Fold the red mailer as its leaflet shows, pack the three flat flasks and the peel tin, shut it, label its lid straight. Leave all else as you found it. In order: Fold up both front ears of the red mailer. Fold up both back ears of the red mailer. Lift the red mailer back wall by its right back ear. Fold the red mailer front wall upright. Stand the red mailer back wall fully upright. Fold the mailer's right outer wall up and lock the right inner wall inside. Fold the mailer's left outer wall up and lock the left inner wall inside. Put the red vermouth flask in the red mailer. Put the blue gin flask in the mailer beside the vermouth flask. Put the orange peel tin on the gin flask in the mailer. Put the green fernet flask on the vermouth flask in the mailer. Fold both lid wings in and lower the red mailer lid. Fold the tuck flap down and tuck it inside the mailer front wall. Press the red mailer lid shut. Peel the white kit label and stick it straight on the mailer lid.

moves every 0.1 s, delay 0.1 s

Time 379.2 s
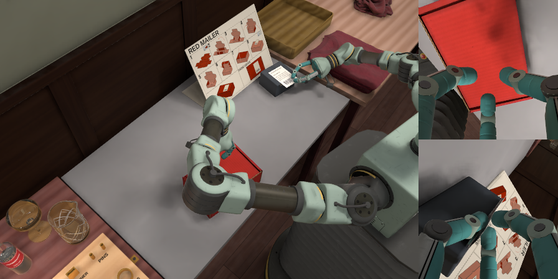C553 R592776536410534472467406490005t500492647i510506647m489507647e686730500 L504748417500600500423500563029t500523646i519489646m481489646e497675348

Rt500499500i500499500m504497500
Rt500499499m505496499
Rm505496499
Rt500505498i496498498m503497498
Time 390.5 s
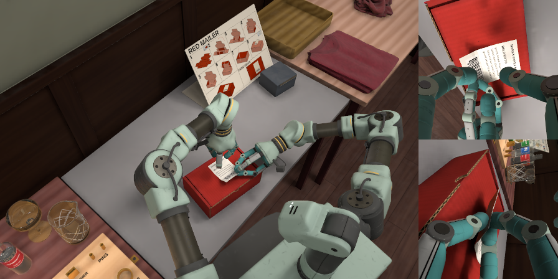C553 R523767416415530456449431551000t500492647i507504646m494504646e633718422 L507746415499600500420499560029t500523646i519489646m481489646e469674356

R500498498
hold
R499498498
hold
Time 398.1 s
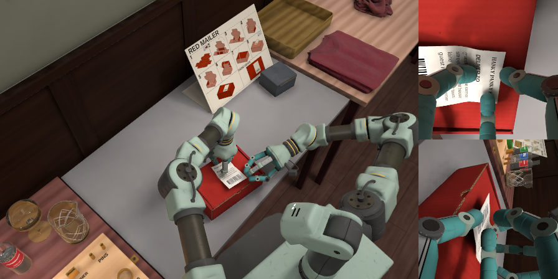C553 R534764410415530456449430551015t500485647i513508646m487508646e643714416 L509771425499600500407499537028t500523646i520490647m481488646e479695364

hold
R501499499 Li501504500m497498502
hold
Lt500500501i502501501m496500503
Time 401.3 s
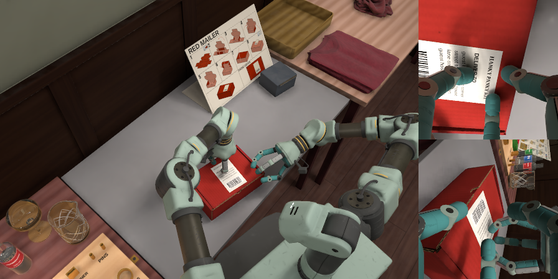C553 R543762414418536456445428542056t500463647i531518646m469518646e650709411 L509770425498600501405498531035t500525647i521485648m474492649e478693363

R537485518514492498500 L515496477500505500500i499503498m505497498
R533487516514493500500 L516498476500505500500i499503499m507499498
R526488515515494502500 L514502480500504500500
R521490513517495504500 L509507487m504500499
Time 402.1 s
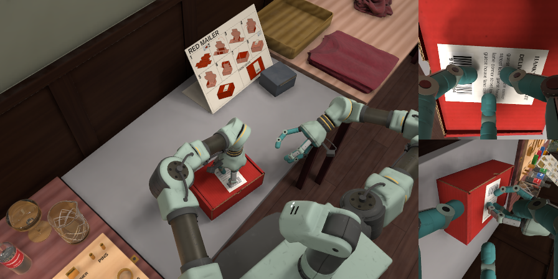C553 R565753426422551463446416498060t500462647i533519646m467519646e660702402 L516772416498600502408497538029t500523646i520489646m480490646e475691362

R514492510516496505500 L500504497
R511494508512497503500 L500498497i500499501
R507496505508498502500 L503494493
L508491487
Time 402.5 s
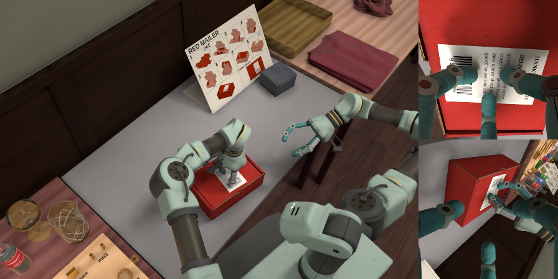C553 R569752429422553467450415482060t500462647i533519646m467519646e662701399 L516771415498600501408497539029t500522646i519489647m480489646e474691362

L510493484
L510500485
R500498498 L507507489
L504511494
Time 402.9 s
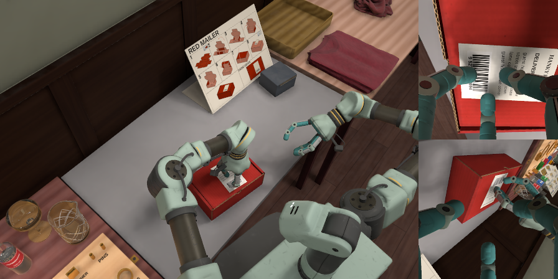C553 R570751430421553468451415480060t500462647i533519646m467519646e663701398 L519770410498600501408497538029t500522646i520488647m481488647e474689361

L501510498
L499508499
L499505499i499500500
L499501499
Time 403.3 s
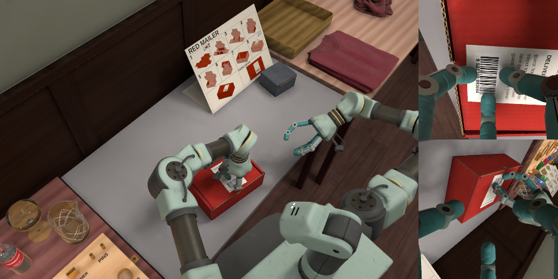C553 R570751429421553468451415480060t500462647i533519646m467519646e662701398 L520772410498600502408497538029t500522646i520489647m481489646e474690362

L496491498
L492479497500500499500i499499500m499500501
L485465495501500497500
L479457493502500496500
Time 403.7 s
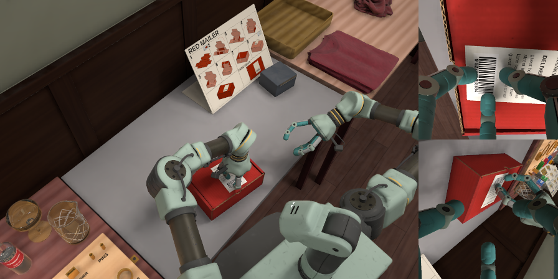C553 R570752430421553468451415480060t500462647i533519646m467519646e662701398 L517766410499600501408499538029t500522646i519488647m480489647e471686360

L475454492502500495500i501500500
L473454492502500495500
L475458493502500496500m501500499
L479464494502500497500
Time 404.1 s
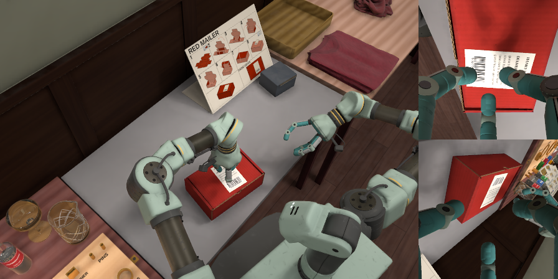C553 R570751430421553468451415480060t500462647i533519646m467519646e663701398 L509751408505600504408503538029t500522646i520488647m480489647e460676352

L486475496501500498500
L493486497
hold
hold
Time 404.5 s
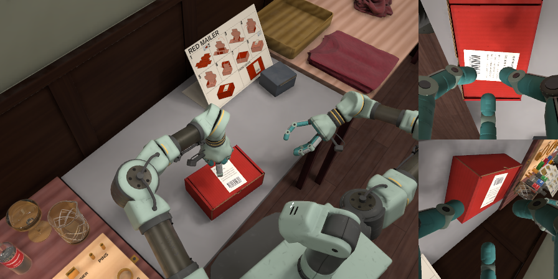C553 R570751430421553468451415480060t500462647i533519646m467519646e663701398 L504743407507600505408505539029t500522646i520488647m481489646e457673349

hold
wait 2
R500497498
hold
R500498498
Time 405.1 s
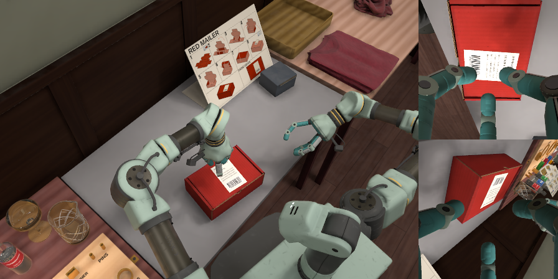C553 R570751430421553468451415480060t500462647i533519646m467519646e663701398 L504743407507600505408505538029t500522646i520488647m481489646e457673349

hold
hold
hold
hold
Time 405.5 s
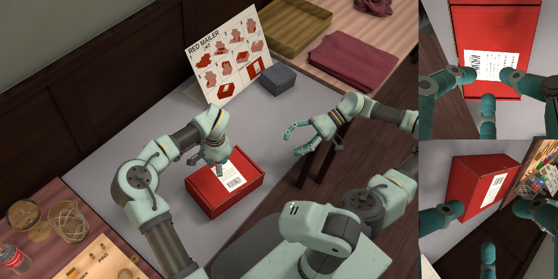C553 R570751430421553468451415480060t500462647i533519646m467519646e663701398 L504743407507600505408505538029t500522646i520488647m481489646e457673349

hold
hold
hold
hold
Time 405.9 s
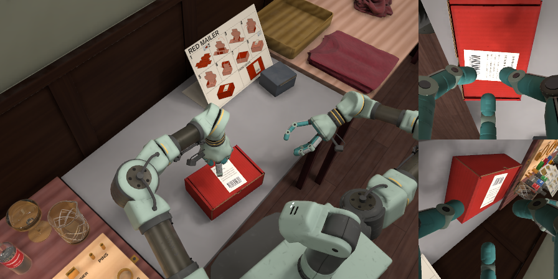C553 R570751430421553468451415480060t500462647i533519646m467519646e663701398 L504743407507600505408505539029t500522646i520488647m481489646e457673349

done
